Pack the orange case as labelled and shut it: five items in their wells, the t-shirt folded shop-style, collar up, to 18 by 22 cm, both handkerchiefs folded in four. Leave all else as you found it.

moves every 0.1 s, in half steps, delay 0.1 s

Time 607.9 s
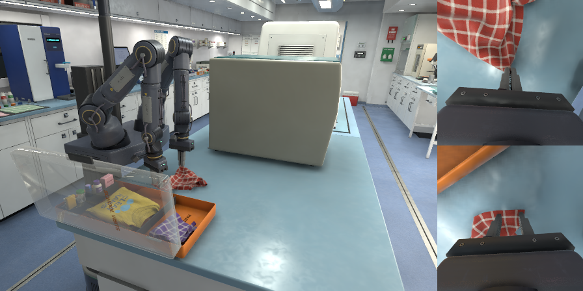C520 R435639518503600504427499568037e437503510 L457632554497600493407500538002e457498579

R498502502502500502493 L498498502
R498502502502500502504
hold
R498504502500500500500
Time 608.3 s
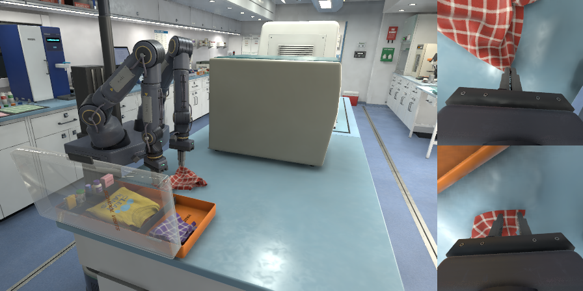C520 R436639518502600504427499568030e437503510 L457632554497600493407500538002e457498579

R498502502500500500496
hold
hold
hold
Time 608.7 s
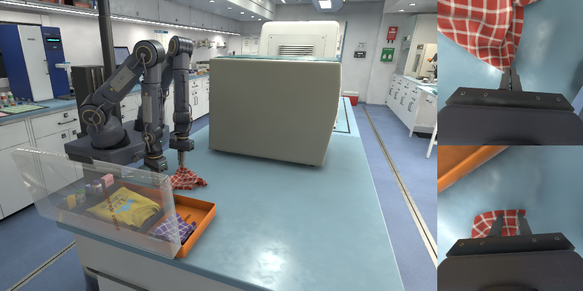C520 R436639518502600504427499568026e437503511 L457632554497600493407500538002e457498579

hold
R498504502
R498504502502500500496
R498502502
hold
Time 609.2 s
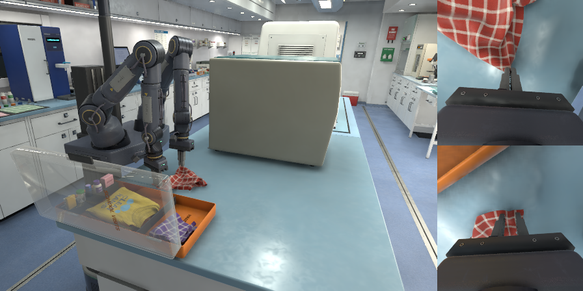C520 R436639518503600505427499568022e437503510 L457632554497600493407500538002e457498579

hold
R498502502500500500495
hold
hold
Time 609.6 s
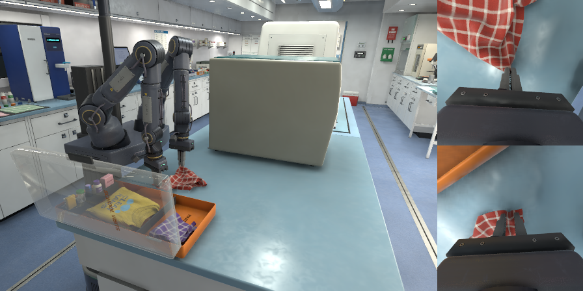C520 R436639518503600504427499568017e437503510 L457632554497600493407500538002e457498579

R498504500
R498504500500500502495
R498502502
hold
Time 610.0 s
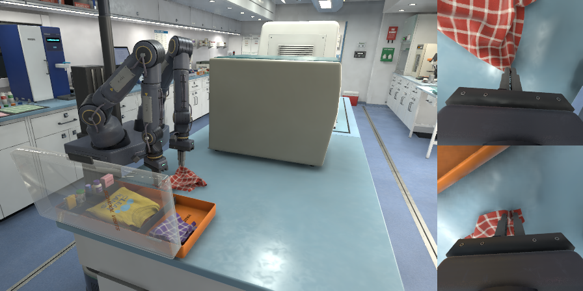C520 R436639518502600504427499568012e437503511 L457632554497600493407500538002e457498579

hold
R498502502502500500497
R498504502502500500497
hold
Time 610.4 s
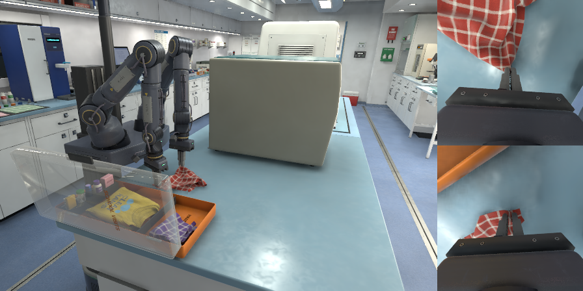C520 R436639518502600505427498568009e437503510 L457632554497600493407500538002e457498579

R498502502500500500500
R498502502500500500497
hold
R496502500500500500505
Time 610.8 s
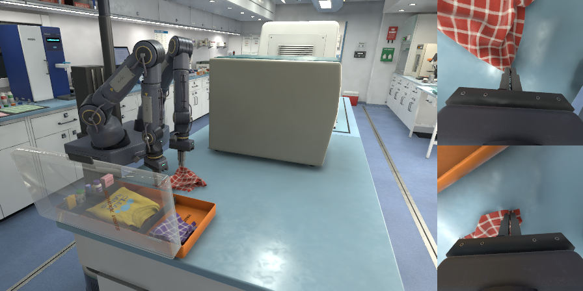C520 R436639518502600504427499568002e437503510 L457632554497600493407500538002e457498579

hold
R498504502500500500495
R498502502
hold
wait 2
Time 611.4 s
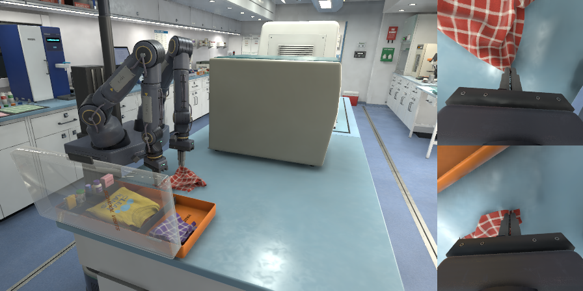C520 R436639518502600504427499568002e437503511 L457632554497600493407500538002e457498579

R498504500
hold
hold
R498502500
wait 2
R498488498500494500500 L500492502500502500500
R501470492500488500500 L500484506500504500500
R503452488500480500500 L501472510500506500500
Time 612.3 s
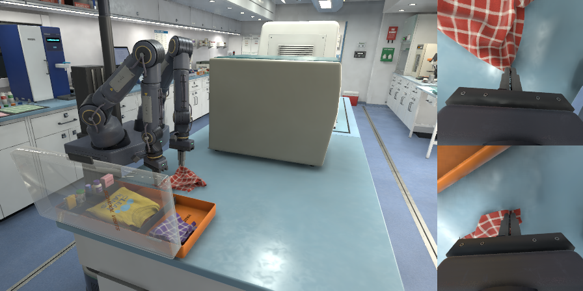C520 R436637517502600505424499564002e434500510 L458631555497600493408500539002e457497581

R505440486500476500500 L501466510500508500500
R507436484500474500500 L501460508500510500500
R511438483500474500500 L502458506500508500500
R515438483500480500500 L506454502
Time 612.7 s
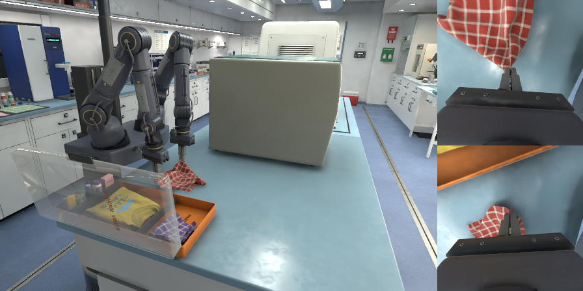C520 R437625514502600505414499551002e420488510 L458623556497600493410500544002e456491590

R519440483500488500500 L510450499500498500500
R525442484500494500500 L516446495500496500500
R529444482498494500500 L525444492500494500500
R529448482498494500500 L531446488500494500500
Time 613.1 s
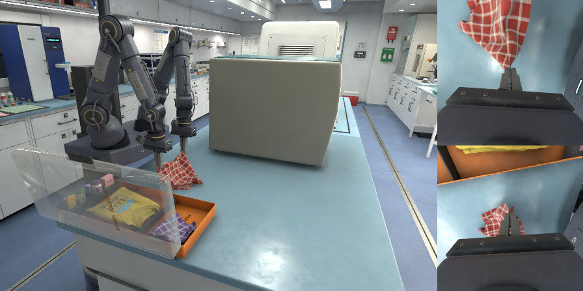C520 R442612510501600506410499543002e407482509 L461612556497600493410500543002e454486601

R531448482500494498500 L533446488500494500500
R533448480500494498500 L535446486500496500500
R535448480500496500500 L537446486500496500500
R537450480 L537446486500496500500
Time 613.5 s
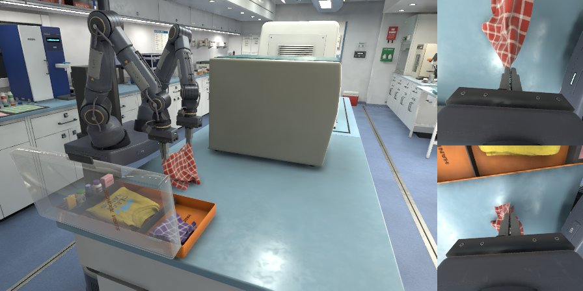C520 R449601505502600505408500539002e401480508 L469600552497600493408500539002e453484608

R537450482500498500500 L537450486
R537452482 L539452485
R539452481 L541452483
R535460482 L537460486
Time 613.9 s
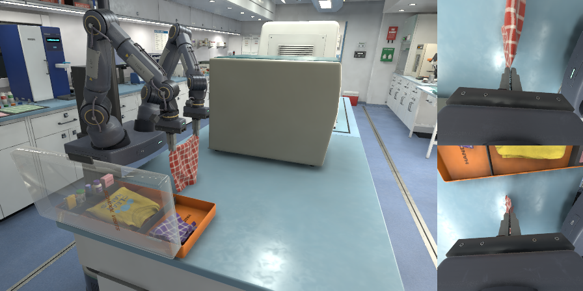C520 R458590501502600505408500538002e399479507 L478589549497600493407500538002e453484610

R531468486 L531468488
R523476489 L523476489500500500500
R514484493 L516482493
R508490499 L508490497
